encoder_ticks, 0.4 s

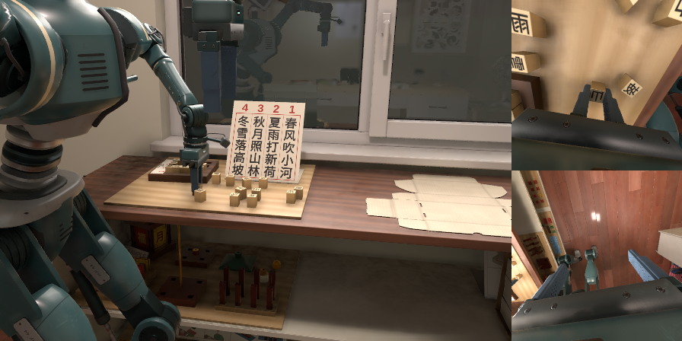R joints -26 134 39 109 -52 82 -140, 401 -262 391, 0 0 -100, 0 -100 0, 110. L joints 64 99 -114 129 -123 50 36, 196 402 35, -1 -1 -100, -7 -100 1, 23. Torso joints 381. Base. Camera 523 -895 478, -11 95 -28, 99 12 0
1748,3571,2491,3283,1455,2980,460,110,2779,3180,748,3515,654,2622,2460,23,381,0,0,2048

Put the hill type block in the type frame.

1748,3570,2491,3284,1455,2980,461,110,2782,3194,760,3528,666,2636,2449,0,381,0,0,2048
